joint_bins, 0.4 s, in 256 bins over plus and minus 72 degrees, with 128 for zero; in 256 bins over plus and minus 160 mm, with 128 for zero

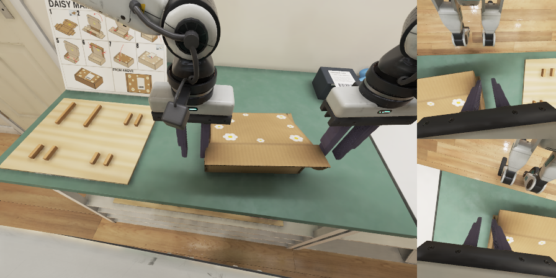R joints 111 51 -104 116 -79 89 55, 405 -223 893, 1 -5 -100, -14 99 -6, 29. L joints 129 20 -121 115 -60 67 86, 362 80 893, -1 5 -100, -14 99 5, 29. Torso joints 271. Base. Head 9 53. Camera 144 11 1232, 60 10 -79, 16 -99 0

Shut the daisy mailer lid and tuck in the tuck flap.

127 129 128 129 127 127 128 59 127 128 128 129 127 127 129 60 128 128 128 128 128 128
